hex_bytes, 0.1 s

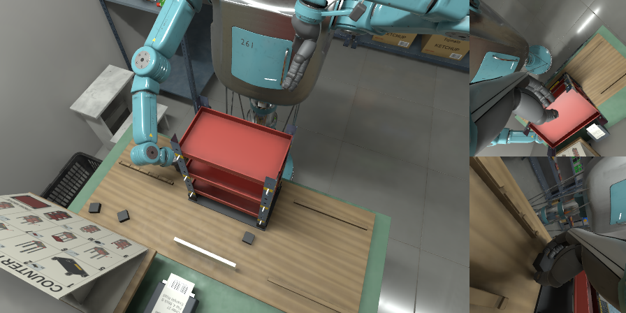R -159 915 484, 35 90 -25, 58 0 82, 43, tips 15 18 124, 24 75 125, 7 75 125. L 119 469 467, -40 60 -69, -21 -80 -57, 16, tips 15 -31 125, 24 -62 125, 6 -62 125. Base. Camera 1785, -1 86 51, 100 1 0

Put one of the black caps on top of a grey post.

8008008008008008009D07FF8218007FF7E47FF8007DF800800800800800800800D42800800800800800800800800800800800800
